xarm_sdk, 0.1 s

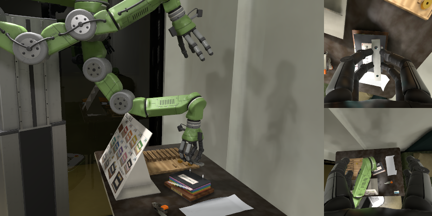R 464 405 580, 23 50 -83, 87 -48 -5, 126, tips 18 -74 147, 18 74 147, -18 74 147, -18 -74 147. L 412 468 124, -3 0 -100, 13 99 0, 12, tips 19 10 146, 18 -18 146, -18 -16 146, -18 12 146. Base. Camera 1086 -462 578, -66 72 -20, 73 68 2
right.set_servo_cartesian([464.2, 404.7, 579.7, -176.7, -33.4, 59.2])
right.set_gripper_position(850)
right.move_thumb(18.4, -73.9, 146.7)
right.move_index(18.4, 73.7, 146.7)
right.move_middle(-18.4, 73.7, 146.7)
right.move_ring(-18.4, -73.7, 146.7)
left.set_servo_cartesian([412.3, 467.6, 123.5, -179.8, -1.9, 172.2])
left.set_gripper_position(80)
left.move_thumb(18.5, 9.8, 146.0)
left.move_index(18.4, -18.1, 146.3)
left.move_middle(-18.4, -15.6, 146.1)
left.move_ring(-18.4, 12.2, 145.7)
base.move(0.0, 0.0, 0.0)

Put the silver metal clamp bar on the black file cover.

right.set_servo_cartesian([465.2, 404.8, 579.3, -176.6, -33.3, 59.1])
right.move_thumb(18.4, -73.8, 146.7)
right.move_index(18.4, 73.6, 146.7)
right.move_middle(-18.4, 73.6, 146.7)
right.move_ring(-18.4, -73.6, 146.7)
left.set_servo_cartesian([434.6, 457.8, 100.3, -179.7, -2.4, 167.2])
left.set_gripper_position(0)
left.move_thumb(18.4, -9.0, 136.5)
left.move_index(18.4, 9.9, 134.0)
left.move_middle(-18.4, 15.3, 130.1)
left.move_ring(-18.4, -15.6, 131.0)
base.move(0.1, 0.1, 0.0)
